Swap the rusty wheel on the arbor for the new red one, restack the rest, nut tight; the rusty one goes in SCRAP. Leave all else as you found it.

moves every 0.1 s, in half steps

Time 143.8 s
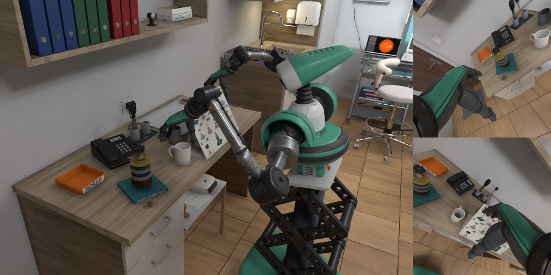C527 R515632613500600501414500551096t515488623i521606624m504606625r487607622l472604602e590603665 L482636504501600500586499449096t515512623i521394624m504394625r487393622l472396602e551645455

hold
hold
Ri501500500r500489501l500498501
Ri502500500m501500500r500458494l502476507
Rm502500500r502437467l506446496
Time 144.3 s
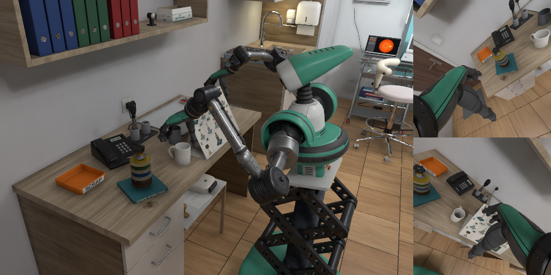C527 R515632613500600501414500551096t515488623i523605624m505606625r487574619l473587608e590603665 L482636504501600500586499449096t515512623i521394624m504394625r487393622l472396602e551645455

Rm502500500r503452448l507440467
Ri501500500l505464455
Rl501491467
Rl500501486
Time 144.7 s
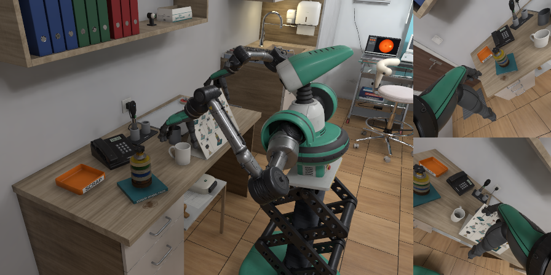C527 R515632613500600501414500551096t515488623i524605624m506606625r490540571l479538564e590603665 L482636504501600500586499449096t515512623i521394624m504394625r487393622l472396602e551645455

Rr500500498l500501496
Rr500500496l500501497 B501502501
B505508505
R499500499 B510517511
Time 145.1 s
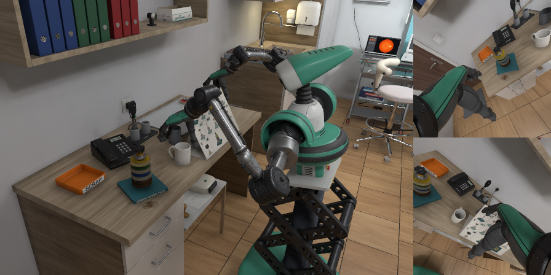C527 R514632611500600500414499550096t515488623i524605624m506606625r490540567l478539560e588603664 L482635502500600499587499450096t515512623i521394624m504394625r487393622l472396602e550645454

L493504495 B515525516
B520533521
B524540525
B527546529
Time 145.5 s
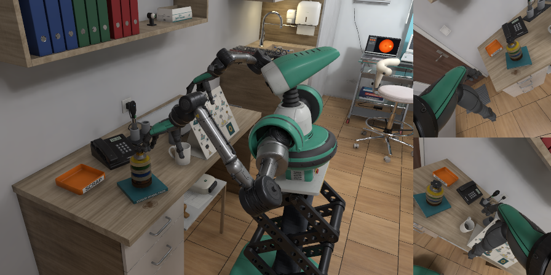C527 R494633594500600500410500544096t515488623i524605624m506606625r490540567l478539560e568604654 L470636483501600499590499456096t515512623i521394624m504394625r487393622l472396602e543645442

B530551532
B532555535
B533557536
B534558537
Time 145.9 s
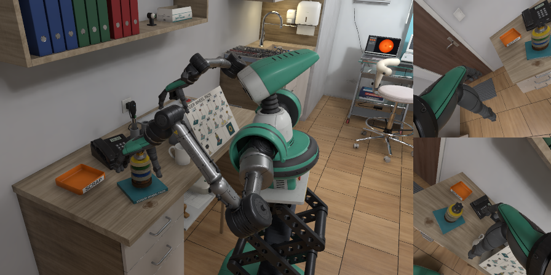C527 R467633566500600501406500534096t515488623i524605624m506606625r490540567l478539560e535603634 L454636453501600500594499466096t515512623i521394624m504394625r487393622l472396602e533645421

B534559537
B533558536
B532555535
B530550533
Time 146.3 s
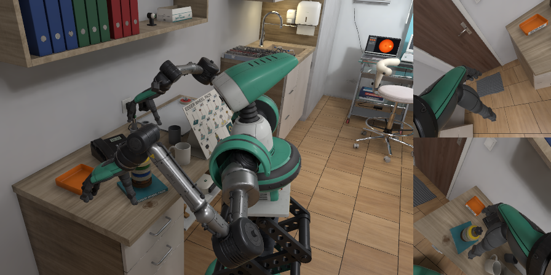C527 R443633535500600501403500524096t515488623i524605624m506606625r490540567l478539560e503603609 L443636421501600500597499477096t515512623i521394624m504394625r487393622l472396602e524645397

B527545529
B523539525
B519533520
B515525516
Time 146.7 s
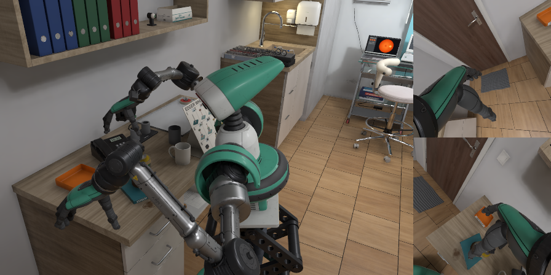C527 R429633513500600501401500517096t515488623i524605624m506606625r490540567l478539560e482603590 L437636399501600500599499484096t515512623i521394624m504394625r487393622l472396602e520645380

B510517511
B505508505
hold
hold
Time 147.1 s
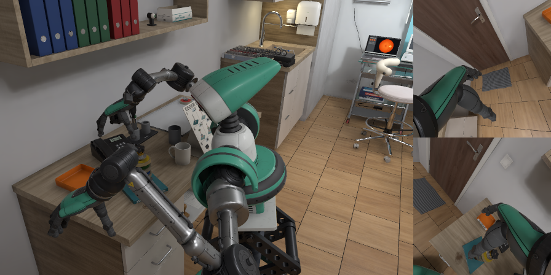C527 R427633509500600501401500516096t515488623i524605624m506606625r490540567l478539560e477603585 L437636395501600500599499485096t515512623i521394624m504394625r487393622l472396602e519645376

hold
hold
hold
hold
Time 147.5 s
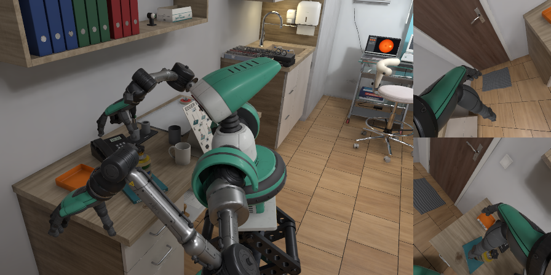C527 R427633509500600501401500516096t515488623i524605624m506606625r490540567l478539560e477603585 L436636395501600500599499485096t515512623i521394624m504394625r487393622l472396602e519645376

hold
R504508516500506500500t500501500i500497501m500499500
R503518533500512500500t500506501i500490501m500493500
R505530555500518500500t500512501i500486501m500488500
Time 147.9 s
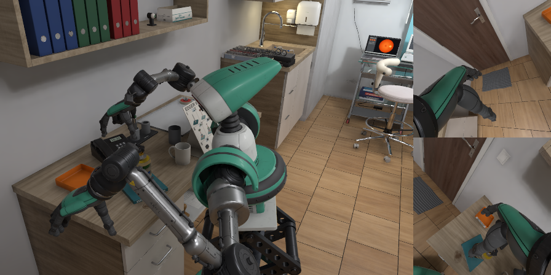C527 R427635514500600501402500522092t515492624i524597626m506602625r490540567l478539560e477604587 L437636395501600500599499485096t515512623i521394624m504394625r487393622l472396602e519645376

R507540572500526500500t500514501i500488500m500488500
R509548584500532500500t500512500i500490500m500488500
R509550590500532500500t500506500i500496500m500490500
R509550590500532500500t500506500i500496500m500495500
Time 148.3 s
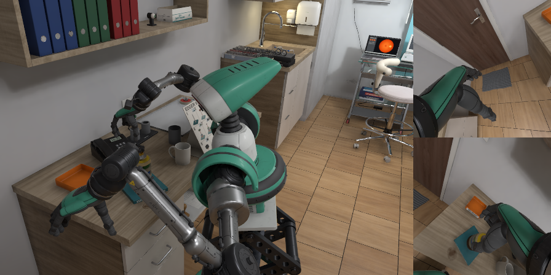C527 R429646532499600500410499543066t515506624i524586626m506587625r490540567l478539560e482609599 L437636395501600500599499485096t515512623i521394624m504394625r487393622l472396602e519645376

R509550590501532499500t500503500i500499500m500499500
R510552588500532497500t500510500i500496500m500497500r500501498l501500499
R509550590500534500500t500501500i500499500m500499500r500500499l501500500
R509548587500532500500t500508500i500496500m500495500r500500498l500500499
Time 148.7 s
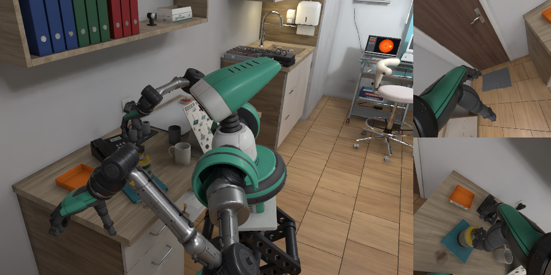C527 R431657552499600499423500564057t515512624i524583626m506585625r490540565l479539559e489616611 L437636395501600500599499485096t515512623i521394624m504394625r487393622l472396602e519645376

R509544578501528499500t500497500i500501500m501500500r500500501l500500501e537518537
R506534560501522499500e526516525
R504520537501516499500m500502500e515512516
R501510518
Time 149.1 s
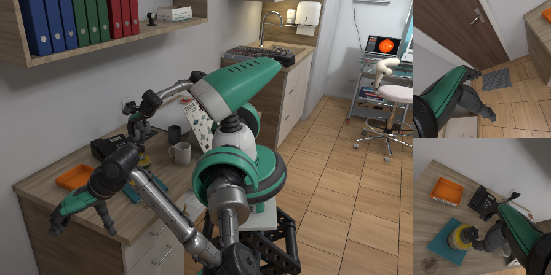C527 R433664563500600500434500575059t515510624i524584626m507584625r490540566l479539560e495620617 L437636396501600500599499485096t515512623i521394624m504394625r487393622l472396602e519645376

R500504506
R501502501
hold
hold
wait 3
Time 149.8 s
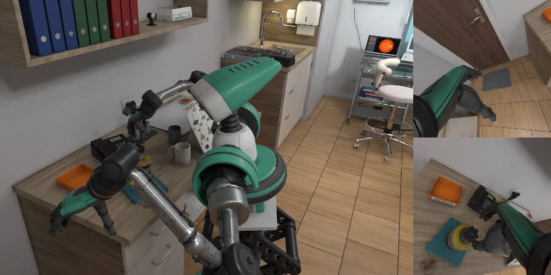C527 R433664564500600500434500575060t515510624i524584626m506585625r490540566l479539560e495621617 L437636395501600500599499485096t515512623i521394624m504394625r487393622l472396602e519645376

R500512497500504500500
R503526494500508500500
R503536494500510500500
R503540494500508500500
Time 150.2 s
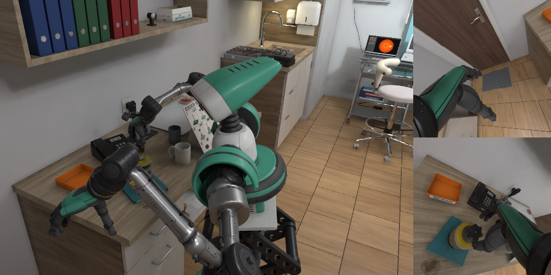C527 R433670563500600500438500579060t515510624i524584626m506585625r490540566l479539560e493622616 L437636395501600500599499485096t515512623i521394624m504394625r487393622l472396602e519645376

R503536497
R501528499
R500516500
R500506500
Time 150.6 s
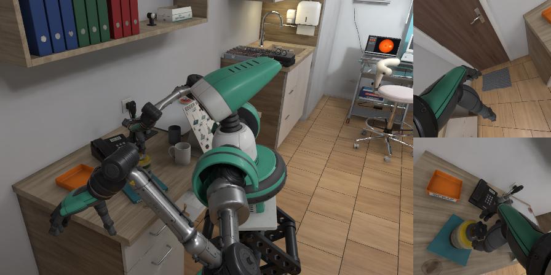C527 R433675562500600500439500579060t515510624i524584626m506585625r490540566l479539560e492624616 L437636395501600500599499485096t515512623i521394624m504394625r487393622l472396602e519645376

hold
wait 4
Rt500505500i500496500m500495500
hold
Rt500505500i500495500m500495500
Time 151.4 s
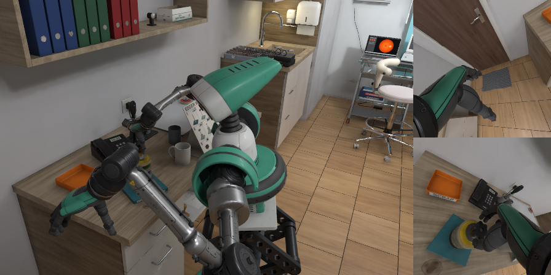C527 R433676562500600500439500579052t515514625i524581626m506580625r490540566l479539560e492624616 L437636395501600500599499485096t515512623i521394624m504394625r487393622l472396602e519645376

Rt500504500i500495500m500495500
Rt500504500i500495500m500495500
Rt500504500i500494500m500495500
Rt500504500i500494500m500495500
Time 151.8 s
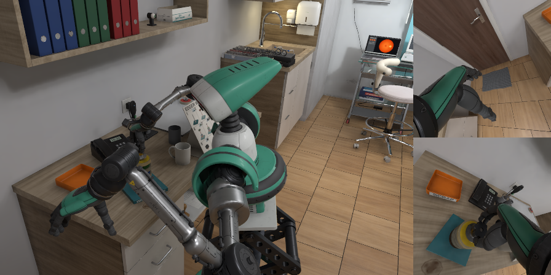C527 R433676562500600500439500579041t515518625i524574626m506574625r490540566l479539560e492624616 L437636395501600500599499485096t515512623i521394624m504394625r487393622l472396602e519645376

Rt500504500i500494500m500495500
Rt500499500i500494500m500495500
Rt500506499i500496499m500497499r500500499l500500499
Rt501520496i499491498m500492497r500500497l500500497
Rt503531491i498486496m499487495
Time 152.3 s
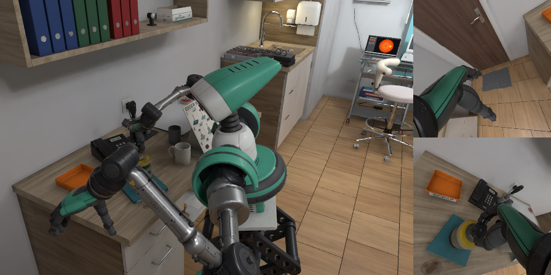C527 R433676563500600500439500579035t514520624i524570626m506571625r490540565l479539559e492624616 L436636396501600500599499485096t515512623i521394624m504394625r487393622l472396602e519645376

R500498500500484500500t504532489i498484495m499486494r500500497l501500497
R500498500499456501500t504533489i498482495m499483494r500500497
R500498500500436503500i498481495r500500497l501501498
R501498501501430501500m500487496r500500497l500500498
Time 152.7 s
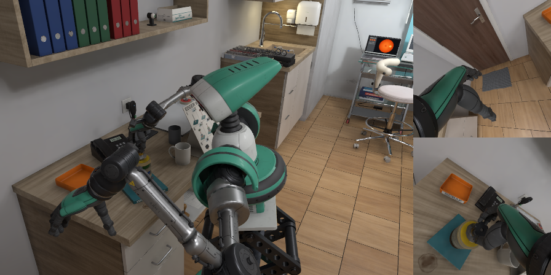C527 R433676562500600500419500559029t519523624i524569625m505566624r490540561l479540556e499626621 L437636395501600500599499485096t515512623i521394624m504394625r487393622l472396602e519645376

R503498503500428500500t498531489m500490496r500500497l500500498
R501498504499428501500
R497498503499428501500t490528490i498487496m501489496r500501498l500501498e564516528
R497496503499426501500
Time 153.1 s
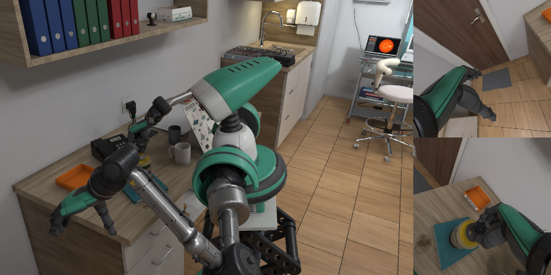C527 R434676562500600500400500509025t525526624i524566625m504565624r491540558l479540553e512630627 L437636395501600500599499485096t515512623i521394624m504394625r487393622l472396602e519645376

R498496504499442501500t488528489r499501498l500501498
R497496506500472503500
Rt491528490r499501499l500501499
hold
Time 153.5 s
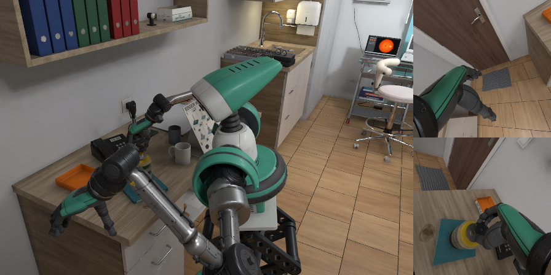C527 R434676561500600500401500483026t520525624i525565625m504567625r490541556l478541551e516632629 L437636395501600500599499485096t515512623i521394624m504394625r487393622l472396602e519645376

hold
R495502510t495515496i499494498m501493498
R493508510t501500500i500501500m500499500
Rt500499500m500501500
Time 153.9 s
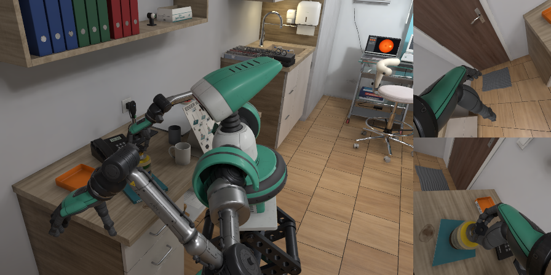C527 R434676562499600500402499483028t520523624i525565625m505567625r490542556l478542551e517632629 L437636395501600500599499485096t515512623i521394624m504394625r487393622l472396602e519645376

R491508508t499500500i499502500m500502500
R490506507t498499500i499503500m500503500
R487504509499504499500t497499499i500504500m500503500
R478504520499512499500t495496499i500511500m500509500r500500503l500499501
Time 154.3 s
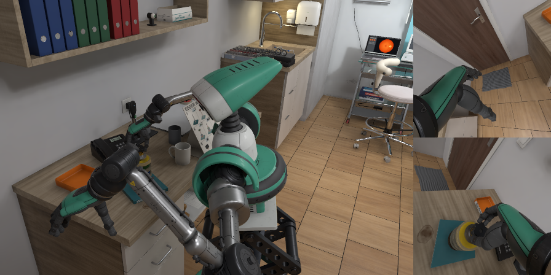C527 R432676562500600500401500484037t523517624i525568625m505570625r490542556l478542551e516632629 L437636395501600500599499485096t515512623i521394624m504394625r487393622l472396602e519645376

R467504533500522500500t492492499i499515500m501514500r500499504l501497503
R460502531500528500500t490489500i499517501m501517501r501497504l500499504
R457500521500530500500t490493500i499512501r500499506l500499503
R457500507500528500500i500506500
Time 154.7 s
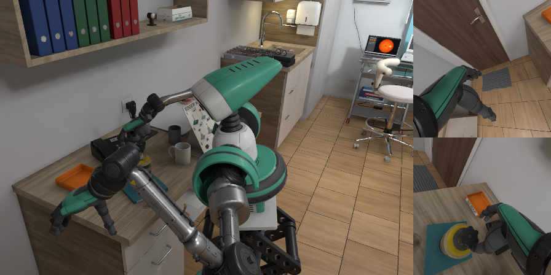C527 R425677568500600499400500502072t513500624i524587626m505588626r490539562l478540555e511632627 L437636396501600500599499485096t515512623i521394624m504394625r487393622l472396602e519645376

R462500494501526499500m501501500l500500502e451482479
R472500482500522500500t501502500r500500502l501500502
R481500471500516500500t506504501
R497498464t511503502r500500501l501500502
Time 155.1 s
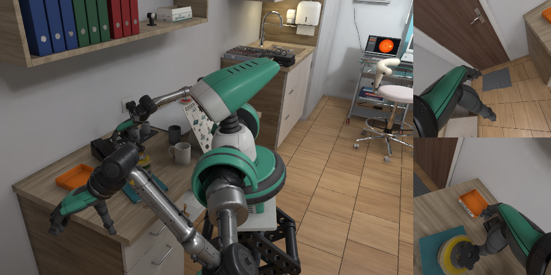C527 R418677566500600500401500517070t501504623i524589626m506589626r490540566l479539557e503629624 L436636396501600500599499485096t515512623i521394624m504394625r487393622l472396602e518645376

R512500462t513500502
R527502470t514494501l500500502
R538504482t514489500
R541504500t509484500
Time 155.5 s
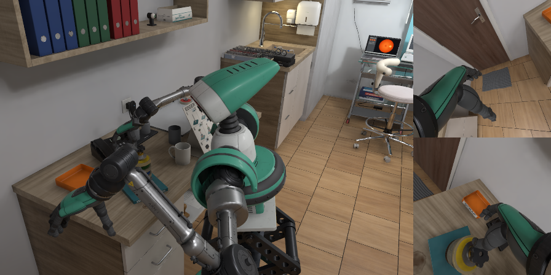C527 R421676560500600500402500518061t520513625i524589626m506589626r490540566l479539559e501628623 L436636395501600500599499485096t515512623i521394624m504394625r487393622l472396602e518645376

R537502517t502485499
R527502529t497488499
R513500535t493493499
R497500535t491498500
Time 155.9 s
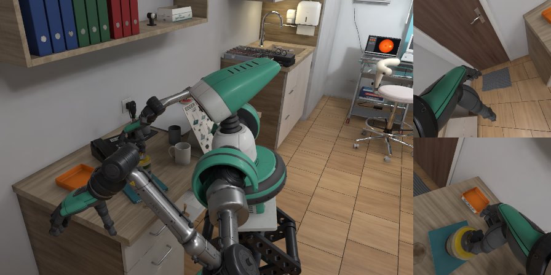C527 R427676564500600500402500519079t526495623i524589626m506589626r490540566l479539560e508630626 L437636395501600500599499485096t515512623i521394624m504394625r487393622l472396602e518645376

R486500532t490503500
R473500527t492507501
R464500517t492511501
R462500500t497512501
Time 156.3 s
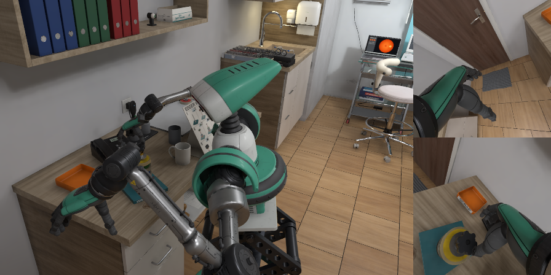C527 R423676570500600500402500518079t512496623i524589626m506589626r490540566l479539560e508631626 L437636396501600500599499485096t515512623i521394624m504394625r487393622l472396602e518645376

R467500484t501511500
R477500472t503510500
R490498466t505507500e472486485
R503498465t506503501
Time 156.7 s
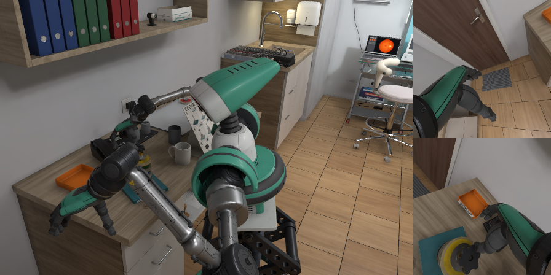C527 R418676565500600500402501518065t510509623i524589626m506589626r490540566l479539560e502629623 L436636396501600500599499485096t515512623i521394624m504394625r487393622l472396602e518645376

R516500467t507499501
R527504476t506496501
R535504487t505491501
R538502503t501488500
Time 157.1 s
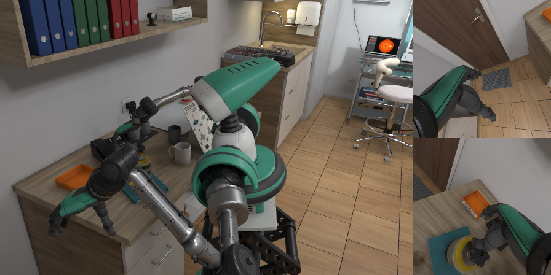C527 R421676560500600500402500518060t520514625i524589626m506589626r490540566l479539560e501628623 L436636395501600500599499485096t515512623i521394624m504394625r487393622l472396602e519645376

R536502516t497487500
R529502528t493487499
R517502536t488491499
R501502540t487497499
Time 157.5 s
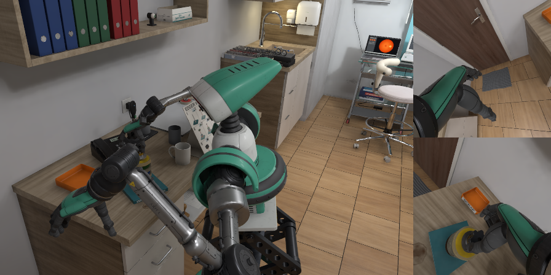C527 R427676564500600500402500519078t524496624i524589626m506589626r490540566l479539560e508630626 L437636395501600500599499485096t515512623i521394624m504394625r487393622l472396602e519645376

R486500538t489503500
R472500526t489507500
R465500513t493508500
R465500497t497508500
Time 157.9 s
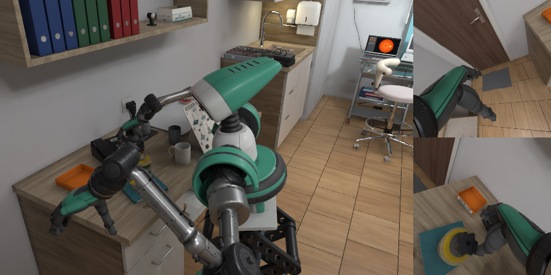C527 R423676570500600500402500518075t509499623i524589626m506589626r490540566l479539560e508630626 L437636396501600500599499485096t515512623i521394624m504394625r487393622l472396602e519645376

R468498486t501507501
R478498476t504506501
R489500470t506505501
R501500466t508503501e482486489
